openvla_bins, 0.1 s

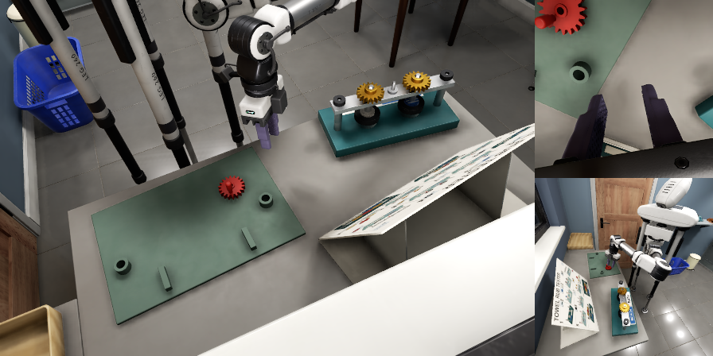R 5 -88 839, 14 69 71, 38 -70 60, 34. Camera 1580, -10 -59 -80

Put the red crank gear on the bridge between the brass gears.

118 135 127 135 146 148 80
